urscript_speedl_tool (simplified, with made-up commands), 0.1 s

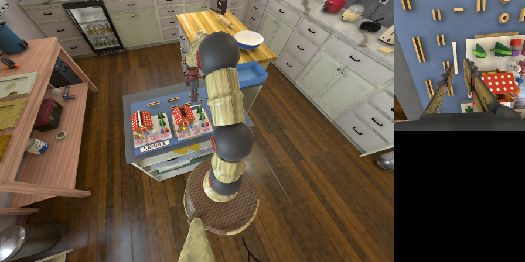R -22 706 678, 1 100 -2, 27 -2 -96, 26. Base. Camera 836, 0 87 50, 100 0 0

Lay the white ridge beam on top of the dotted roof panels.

speedl(in_tool([0.000, -0.029, 0.171, 0.00, 0.00, 0.00]), a=5)
rq_move(206)
set_base([0.000, 0.000, 0.00])
